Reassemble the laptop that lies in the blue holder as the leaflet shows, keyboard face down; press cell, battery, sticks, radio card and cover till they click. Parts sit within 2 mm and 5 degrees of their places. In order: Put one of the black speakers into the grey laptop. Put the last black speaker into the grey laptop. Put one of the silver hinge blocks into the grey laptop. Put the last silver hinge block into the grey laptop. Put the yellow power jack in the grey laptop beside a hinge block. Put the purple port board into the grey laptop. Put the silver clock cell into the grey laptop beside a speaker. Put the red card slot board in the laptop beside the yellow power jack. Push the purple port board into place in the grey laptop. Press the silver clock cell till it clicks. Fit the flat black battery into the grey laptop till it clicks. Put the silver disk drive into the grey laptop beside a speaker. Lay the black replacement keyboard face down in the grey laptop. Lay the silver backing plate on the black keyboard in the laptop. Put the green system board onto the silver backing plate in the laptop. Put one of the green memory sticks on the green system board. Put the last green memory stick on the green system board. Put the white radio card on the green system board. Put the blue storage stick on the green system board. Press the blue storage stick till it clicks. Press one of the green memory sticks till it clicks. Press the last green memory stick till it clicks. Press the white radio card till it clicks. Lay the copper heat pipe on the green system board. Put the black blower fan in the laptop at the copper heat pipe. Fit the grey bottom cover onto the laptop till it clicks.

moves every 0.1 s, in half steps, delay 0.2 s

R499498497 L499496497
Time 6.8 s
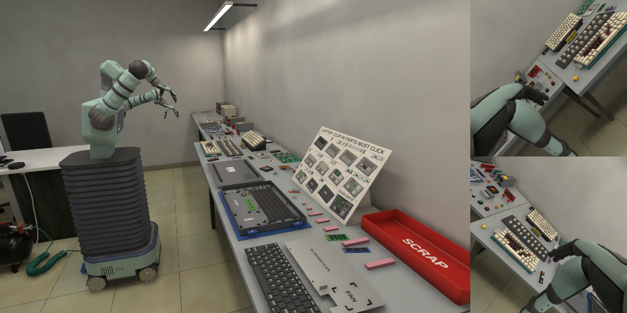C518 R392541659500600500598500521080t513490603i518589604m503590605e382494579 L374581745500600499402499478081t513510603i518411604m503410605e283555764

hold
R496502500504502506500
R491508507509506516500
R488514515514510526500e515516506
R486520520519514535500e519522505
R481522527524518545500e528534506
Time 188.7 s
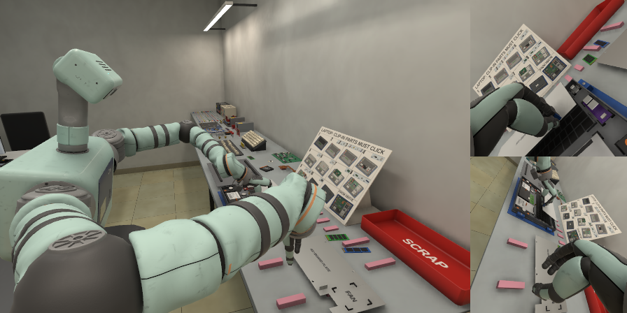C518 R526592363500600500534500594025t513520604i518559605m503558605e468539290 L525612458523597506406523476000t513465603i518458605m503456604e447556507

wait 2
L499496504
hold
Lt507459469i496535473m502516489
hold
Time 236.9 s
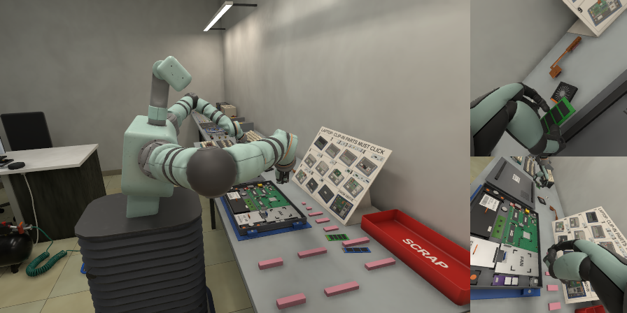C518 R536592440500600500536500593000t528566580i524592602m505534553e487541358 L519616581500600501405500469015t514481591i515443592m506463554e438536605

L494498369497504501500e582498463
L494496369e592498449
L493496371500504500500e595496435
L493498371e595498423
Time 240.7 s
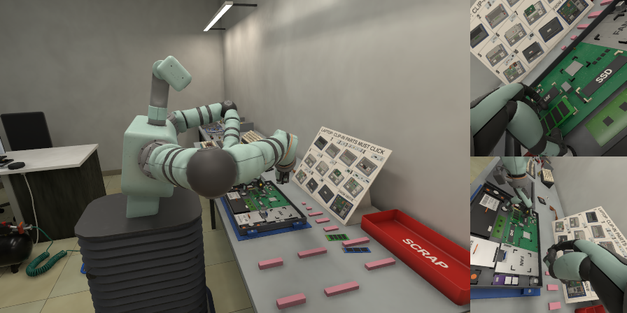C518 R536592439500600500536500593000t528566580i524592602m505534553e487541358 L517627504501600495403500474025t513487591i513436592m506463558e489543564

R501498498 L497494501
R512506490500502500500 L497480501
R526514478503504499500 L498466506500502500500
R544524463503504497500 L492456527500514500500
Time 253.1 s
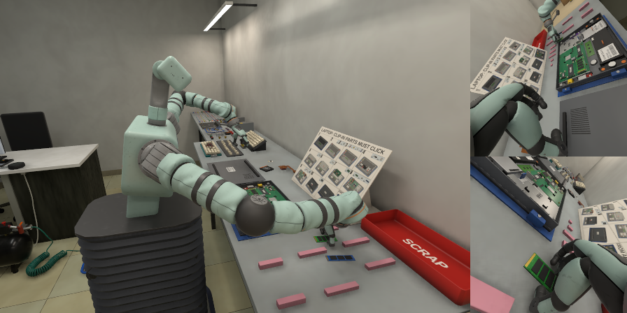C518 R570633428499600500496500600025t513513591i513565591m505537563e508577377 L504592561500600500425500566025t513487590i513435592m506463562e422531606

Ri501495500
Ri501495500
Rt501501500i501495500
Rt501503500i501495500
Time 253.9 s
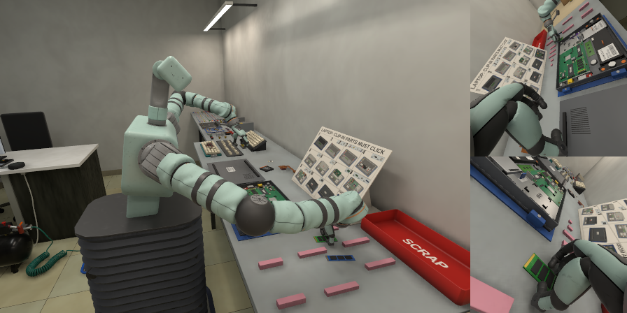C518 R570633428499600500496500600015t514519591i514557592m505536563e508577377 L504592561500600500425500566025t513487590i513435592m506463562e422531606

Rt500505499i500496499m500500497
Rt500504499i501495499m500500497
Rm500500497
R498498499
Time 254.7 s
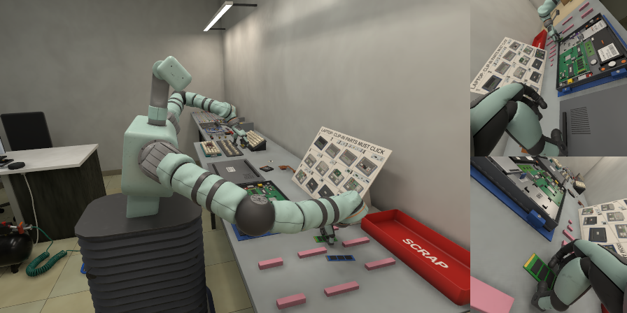C518 R570632428499600500496500600015t514519591i515557592m505537556e508576377 L504592561500600500425500566025t513487590i513435592m506463562e422531606

R469440555500528500500
R456438577500540500500
R447456595500548500500
R442476609502554501500
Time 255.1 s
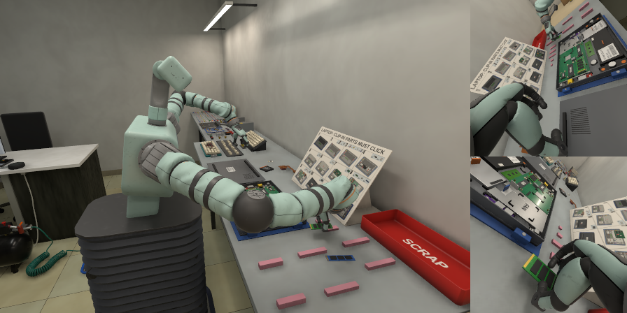C518 R565621437500600499512501599015t514519591i515557592m505538554e505568372 L504592560500600500425500566025t513487590i513435592m506463562e422531606

R438488613502556501500
R437494615502556501500
R437496615502558501500
R439496616502558501500
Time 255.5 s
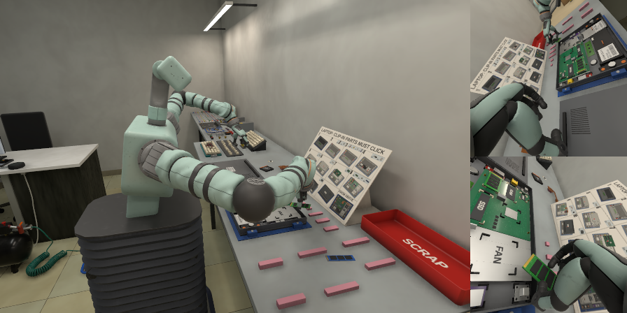C518 R554617458500600499546501589015t514520591i515557592m505538554e508564374 L504592561500600500425500566025t513487590i513435592m506463562e423531606

R440498614503560499500
R441502612503558499500
R444508603503554499500
R450514588501548498500
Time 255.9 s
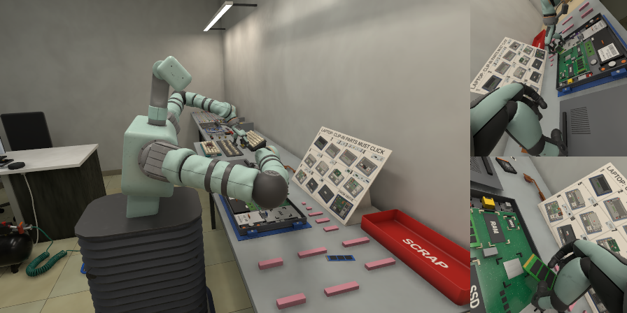C518 R540617484499600499579501561015t514520591i515557592m505538554e519568395 L504592561500600500425500566025t513487590i513435592m506463562e423531606

R462514567501536498500
R475510544502524501500
R487502518502512501500
R495498502
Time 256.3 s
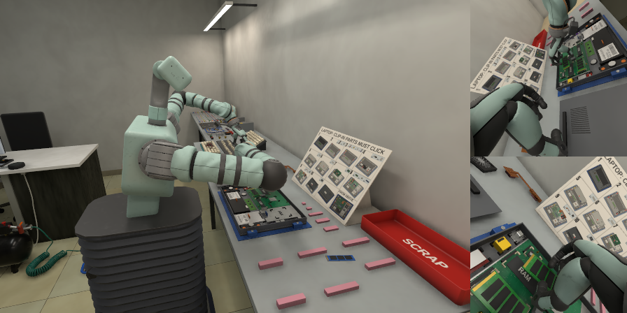C518 R529620504500600500595500530015t514520591i515557592m505538554e523571423 L504592561500600500425500566025t513487590i513435592m506463562e422531606

hold
hold
R499498497
hold
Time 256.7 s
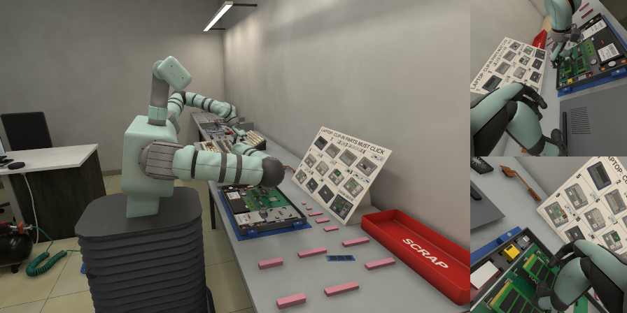C518 R528621507500600500597500525015t514520591i515557592m505538554e522572428 L504592561500600500425500566025t513487590i513435592m506463562e423531606

R500498496
hold
hold
hold
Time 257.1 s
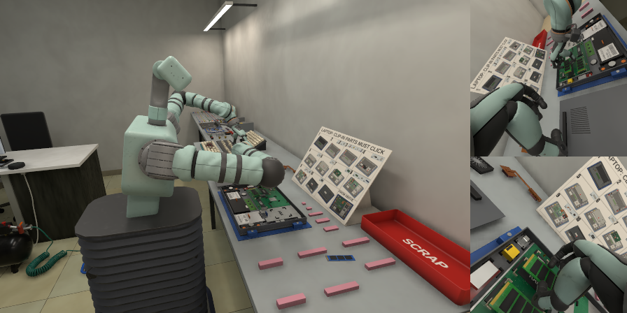C518 R528621507500600500597500525015t514520591i515557592m505538554e522572427 L504592561500600500425500566025t513487590i513435592m506463562e422531606

R499508497507500503500
R500518496514502503500
R498522495510502502500
R497522497504500501500
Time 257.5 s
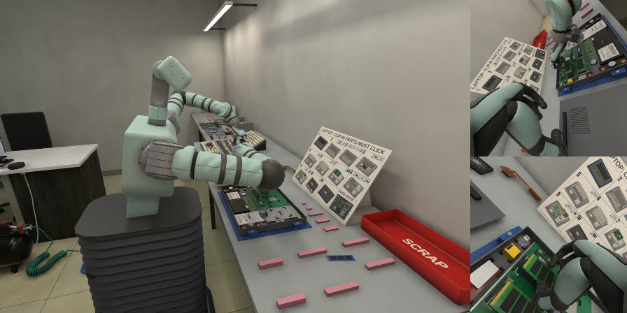C518 R528623506499600504597500525015t514520591i515557592m505538554e522573426 L504592561500600500425500566025t513487590i513435592m506463562e422531606

R498512499
R498502499
hold
hold
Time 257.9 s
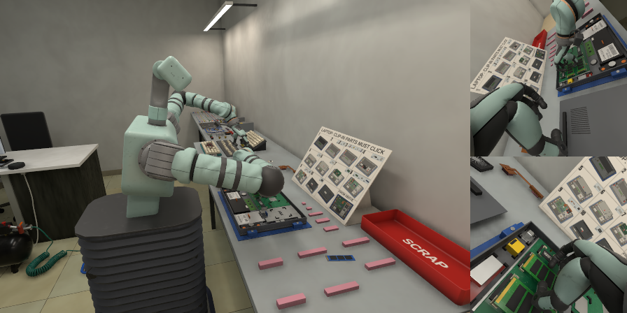C518 R528627506498600507597500524015t514520591i515557592m505538554e521577424 L504592561500600500425500566025t513487590i513435592m506463562e422531606

hold
hold
hold
hold
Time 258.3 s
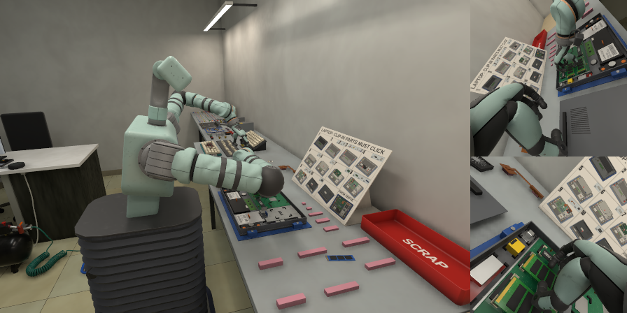C518 R528627506498600507597500524015t514520591i515557592m505538554e521577424 L504592561500600500425500566025t513487590i513435592m506463562e422531606

hold
R499496497t499502499i500497499
Rt501500500i500499500
Rt500499500i500501500
Rt500498500i500502500
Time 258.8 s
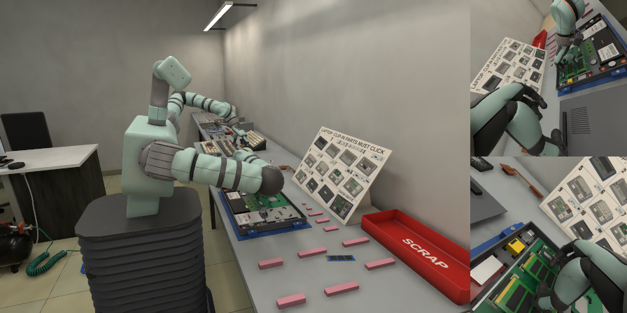C518 R528627506498600507597500524015t514520591i514557592m505538554e521577424 L504592561500600500425500566025t513487590i513435592m506463562e422531606

Rt499497500i500503500
Rt499494500i499507500m500499504
Rt499496500m500499506
Rm500499506
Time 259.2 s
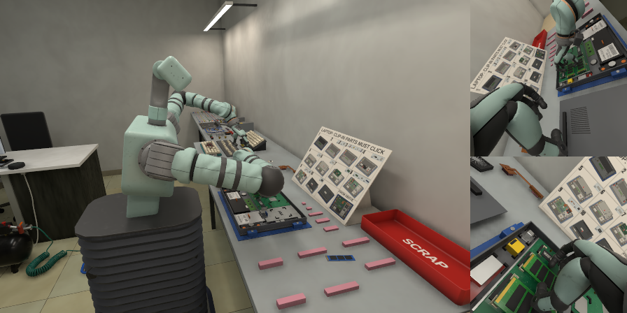C518 R528627506498600507597500524019t514517591i514560592m505538554e521577424 L504592561500600500425500566025t513487590i513435592m506463562e422531606

Rm500500504
Rt500500499m500500503
R498488499i500500499 L506502507500498500500
R498472499 L519512522500492500500
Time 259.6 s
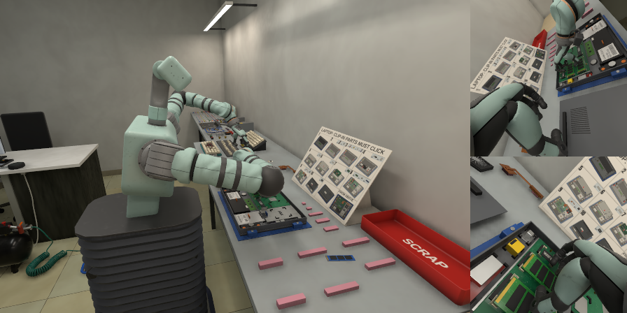C518 R528627506498600507597500524024t513514591i514565592m505536561e521577424 L504592561500600500425500566025t513487590i513435592m506463562e422531606

R499462485500494500500 L537526544500486500500
R502456460500486500500 L553538563500480500500
R506454434498474499500e501466417 L564546575500476500500
R509454409498464499500 L570550582503474499500
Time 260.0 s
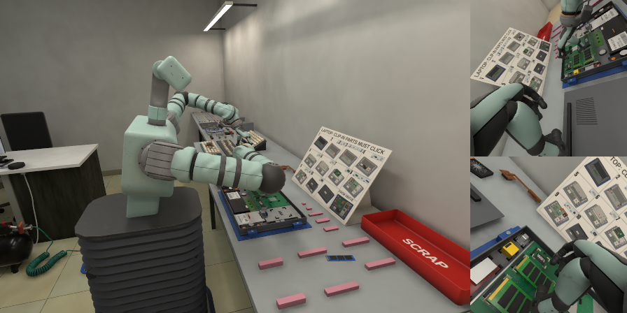C518 R528621504498600507596500528024t513514590i514565591m505536562e522574423 L510597568499600499420500560025t513487590i513435592m506463562e425532606

R509452397498458499500 L572552587503472499500
R509452390496456499500 L573554589503470499500e568526489
R509452390496456499500 L575554590503470497500e575536488
R509452390497456497500 L575552590503472497500e575550483
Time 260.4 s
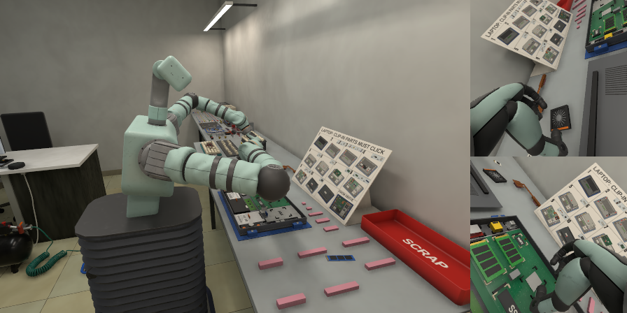C518 R531610481497600504582500557024t513514590i514565591m505536562e518564391 L528611590499600499408499540025t513487590i513435592m506463562e441537605

R509450390497454497500 L572550587501472498500e571568482
R509452390496454499500 L566546580503474499500e566580478
R509454397498458499500 L552540567503478497500e556576476
R509458407498464499500 L537530548503484497500e543566476
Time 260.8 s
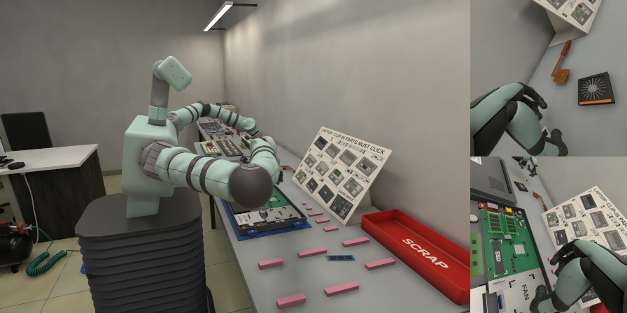C518 R533601460499600501562500579024t513514590i514565591m505536562e505556371 L542621607499600499403499523025t513487590i513435592m506463562e452547602

R507464426498470499500 L522516527503490499500e530544482
R505474446500478500500 L507504511
R502484467500486500500
L498494499501500498500
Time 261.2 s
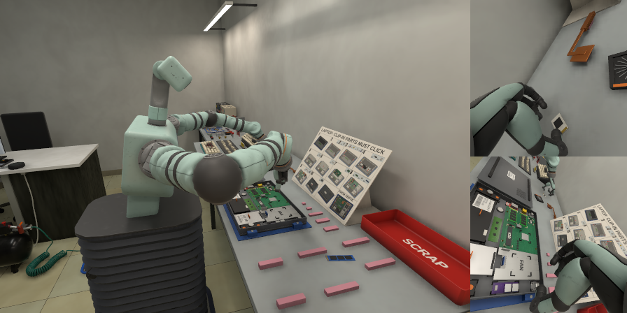C518 R535592441500600500538500592024t513514590i514565591m505536562e487544358 L550627616499600500401499513025t513487590i513435592m506463562e462560598

R500498496 L498496499
hold
R498498499
hold
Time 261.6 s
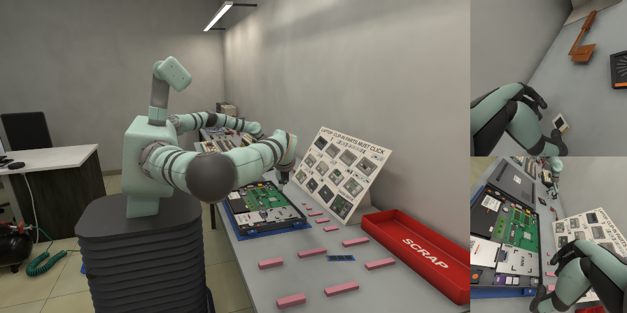C518 R535592439500600500536500593024t513514590i514565591m505536562e486544357 L550627616500600500401500513025t513487590i513435592m506463562e462560598

hold
hold
L497496497
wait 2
L497508503
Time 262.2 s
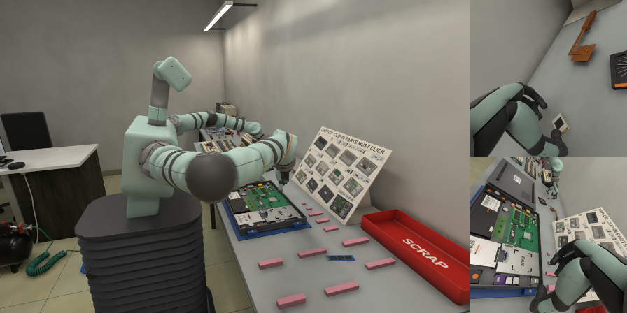C518 R535592439500600500536500593024t513514590i514565591m505536562e486544357 L550627616500600500401500513025t513487590i513435592m506463562e462560598

R496498500 L495522507500502500500
L496526505
R498498499 L496522500
L496512499
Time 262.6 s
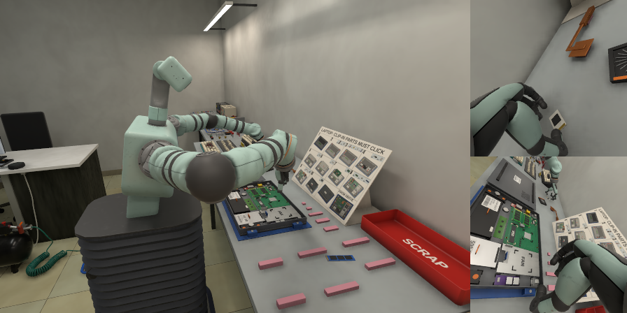C518 R535592439500600500536500593024t513514590i514565591m505536562e486544357 L550630617500600500401500513025t513487590i513435592m506463562e462562598

hold
hold
hold
Rt500502500i500499500 Lt500496500i500505500
Ri500498500
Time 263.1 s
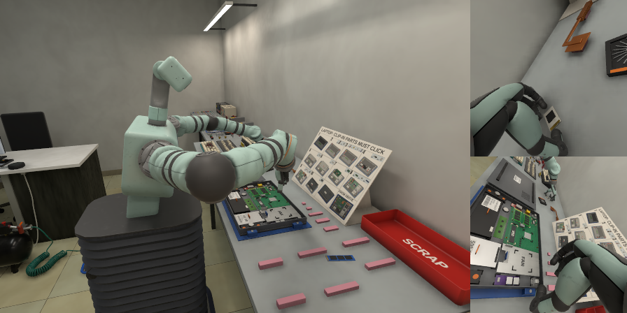C518 R535592439500600500536500593024t513514590i514565591m505536562e486544357 L550633617500600500401500514025t513487590i513435591m506463562e463565597

Rt500501500 Li501505500
Ri500499500 Lt501498500i501505500
Rt500502500i500497500m500500499 Lt501498500i501505500
Rt500500501i500500501m500500501 Lt500498500i500505500
